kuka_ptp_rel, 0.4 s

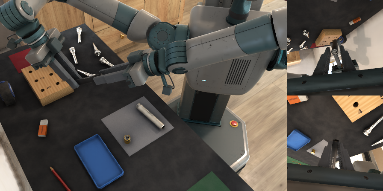R joints 50 113 -32 112 140 -95 107, 309 -497 111, 3 49 -87, -100 7 0, 19. L joints 140 -12 -107 107 -15 -4 -38, 316 -406 154, -7 -87 -49, 97 -17 17, 29. Torso joints 400. Camera 873 -203 738, -65 -8 -75, -15 99 2

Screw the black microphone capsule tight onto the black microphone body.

R: GRIP(0.0)
L: PTP_REL {A1 -1.72, A2 0.56, A3 1.25, A4 0.17, A5 22.28, A6 -0.18, A7 22.09}
